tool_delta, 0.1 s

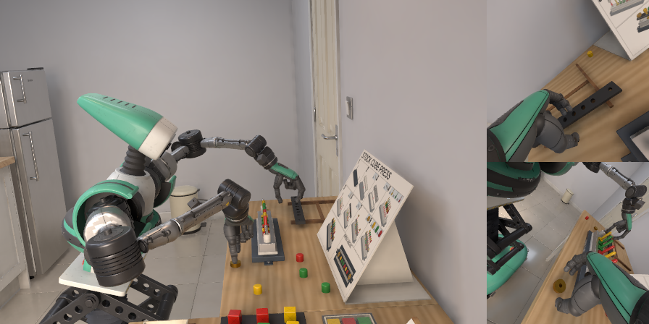R -57 504 1195, 0 100 0, 1 0 100, 53, tips 15 12 125, 24 81 126, 7 81 125, -10 40 66, -22 39 59. L 127 484 1595, 0 100 1, -100 0 4, 43, tips 15 -18 124, 24 -76 125, 6 -76 125, -10 -40 64, -22 -39 59. Base. Camera 544, -1 21 98, 100 7 0

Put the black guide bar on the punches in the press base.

R500500500500500500501t501499500i500500500m500500500r500500500l500500500 L487474506500501501500t500500500i500500500m500500500r500500502l500500500 B500500500
